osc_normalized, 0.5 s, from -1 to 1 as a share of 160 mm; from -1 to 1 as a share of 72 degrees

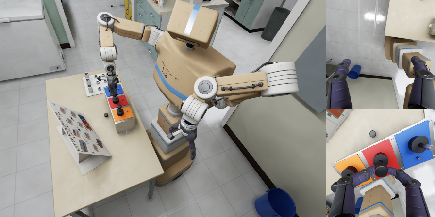R 341 -266 222, 0 0 -100, -60 -80 0, 21, tips 0 -18 144, 0 20 145. L 288 333 442, 0 0 -100, 0 -100 0, 126, tips 0 74 146, 0 -74 147. Base. Camera 601 535 1093, -42 -47 -78, -82 57 10

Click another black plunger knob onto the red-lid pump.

[-0.002, -0.001, 0.010, 0.000, 0.000, 0.000, 0.39, 0.000, -0.196, 0.073, 0.000, 0.260, 0.114, -0.005, -0.002, 0.002, 0.000, 0.000, 0.000, -1.00, 0.000, 0.000, 0.000, 0.000, 0.000, 0.000, 0.000, 0.000, 0.000]
